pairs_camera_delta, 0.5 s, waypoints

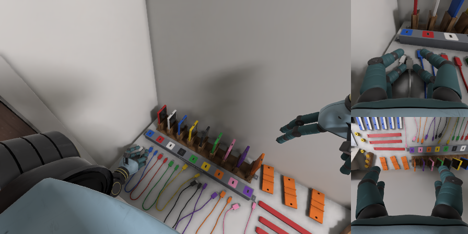R 320 70 387, 0 63 78, -82 -44 36, 112, tips 19 -66 131, 19 66 131, -19 66 131, -19 -66 131. L -171 173 819, 37 -44 82, 92 31 -25, 30, tips 19 28 131, 19 -19 131, -19 -14 131, -19 15 130. Base. Camera 772, 0 -63 -78

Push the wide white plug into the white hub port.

R: rotation rx=+0.1 ry=+0.0 rz=+0.0 | L: position x=+1 y=+0 z=+0 grip=+1 thumb thumb_x=+0 thumb_y=+0 thumb_z=+0 index index_x=+0 index_y=+0 index_z=+0 middle middle_x=+0 middle_y=+13 middle_z=-5 ring ring_x=+0 ring_y=-13 ring_z=-5 | base forward=+0 left=+0 turn_left=+0.0
